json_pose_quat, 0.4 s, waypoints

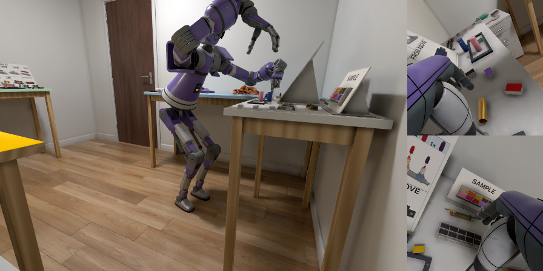R 562 -204 1076, 0 0 -100, 100 0 0, 96, tips 15 -12 123, 21 106 124, 4 106 125, -13 107 122. L 481 208 898, -2 -19 -98, -31 93 -18, 54, tips 15 -1 125, 15 -97 126, 6 -44 75, -10 -40 66. Base. Camera 910 -1029 929, -60 76 -26, 78 62 2
{"right": {"position": [0.562, -0.204, 1.076], "rotation": [0.000, -0.707, -0.707, 0.002], "gripper": 0.096, "thumb": [0.015, -0.012, 0.123], "index": [0.021, 0.106, 0.124], "middle": [0.004, 0.106, 0.125], "ring": [-0.013, 0.107, 0.122]}, "left": {"position": [0.481, 0.208, 0.898], "rotation": [0.025, 0.157, -0.983, 0.094], "gripper": 0.054, "thumb": [0.015, -0.001, 0.125], "index": [0.015, -0.097, 0.126], "middle": [0.006, -0.044, 0.075], "ring": [-0.010, -0.040, 0.066]}, "base": [0.000, 0.000, 0.000]}

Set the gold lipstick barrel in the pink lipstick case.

{"right": {"position": [0.562, -0.203, 1.076], "rotation": [-0.001, -0.707, -0.707, 0.000]}, "left": {"position": [0.482, 0.207, 0.902], "rotation": [0.071, 0.295, -0.943, 0.133], "gripper": 0.028, "thumb": [0.015, -0.019, 0.125], "index": [0.015, -0.077, 0.125], "middle": [0.006, -0.043, 0.075], "ring": [-0.010, -0.040, 0.067]}, "base": [-0.001, 0.000, 0.001]}
